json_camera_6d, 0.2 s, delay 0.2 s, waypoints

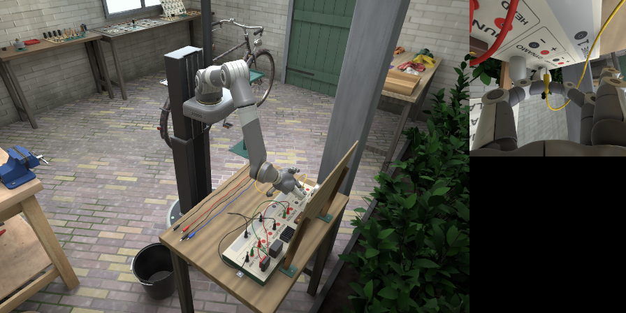R 306 147 1398, 72 32 61, -31 -65 70, 5, tips 0 -17 158, 30 106 171, 0 11 160, -30 94 176. Base. Camera 1039, 1 -81 -59
{"arm": {"position": [0.306, 0.147, 1.398], "rotation": [-0.620, 0.692, 0.368, -0.307, -0.647, 0.698], "gripper": 0.005, "thumb": [0.000, -0.017, 0.158], "index": [0.030, 0.106, 0.171], "middle": [0.000, 0.011, 0.160], "ring": [-0.030, 0.094, 0.176]}, "base": [0.000, 0.000, 0.000]}

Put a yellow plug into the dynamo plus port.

{"arm": {"position": [0.306, 0.164, 1.411], "rotation": [-0.609, 0.695, 0.383, -0.296, -0.647, 0.703], "gripper": 0.000, "thumb": [0.000, -0.008, 0.153], "index": [0.030, 0.108, 0.170], "middle": [0.000, -0.002, 0.153], "ring": [-0.030, 0.095, 0.176]}, "base": [0.000, 0.000, 0.000]}
